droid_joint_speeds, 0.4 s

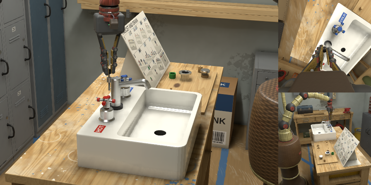R joints -50 32 14 64 0 70 86, 490 554 1115, 1 0 -100, -58 -81 -1, 10. Torso joints 246. Base. Camera -469 1630 1606, 57 -73 -37, -79 -62 2

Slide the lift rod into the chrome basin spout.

[0.00, 0.01, 0.02, 0.02, 0.00, -0.04, 0.00, 0.95, 0.000, 0.000, 0.000, 0.000]
